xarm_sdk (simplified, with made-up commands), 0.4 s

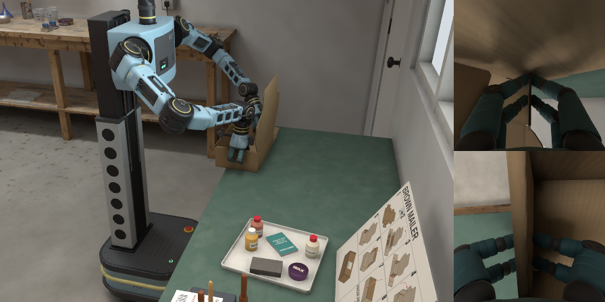R 432 -106 783, -6 -5 -100, 5 100 -5, 10, tips 19 -15 106, 19 11 105, -19 11 105, -19 -13 107. L 489 189 789, 50 -55 -67, 72 69 -2, 0, tips 18 7 129, 19 -5 130, -19 -6 130, -19 6 131. Base. Camera 768 -1582 1619, -22 86 -46, 97 25 1
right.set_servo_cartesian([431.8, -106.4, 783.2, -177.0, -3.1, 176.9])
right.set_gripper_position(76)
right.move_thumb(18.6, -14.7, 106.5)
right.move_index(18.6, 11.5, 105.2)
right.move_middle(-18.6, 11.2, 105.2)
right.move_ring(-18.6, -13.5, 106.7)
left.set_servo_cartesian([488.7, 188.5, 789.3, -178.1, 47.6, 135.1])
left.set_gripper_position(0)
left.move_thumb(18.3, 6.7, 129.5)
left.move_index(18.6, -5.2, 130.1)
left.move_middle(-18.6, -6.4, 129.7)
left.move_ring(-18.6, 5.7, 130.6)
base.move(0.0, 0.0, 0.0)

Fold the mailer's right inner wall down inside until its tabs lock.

right.set_servo_cartesian([432.6, -106.5, 783.6, -177.0, -3.2, 176.9])
right.set_gripper_position(0)
right.move_thumb(18.6, -6.6, 101.1)
right.move_index(18.6, 0.6, 97.8)
right.move_middle(-18.6, 0.0, 97.4)
right.move_ring(-18.6, 0.0, 96.7)
left.set_servo_cartesian([488.0, 188.7, 782.2, -178.3, 47.3, 134.8])
left.set_gripper_position(3)
left.move_thumb(18.4, -19.0, 111.9)
left.move_index(18.6, 33.6, 97.2)
left.move_middle(-18.6, 30.6, 98.3)
left.move_ring(-18.6, -33.8, 97.0)
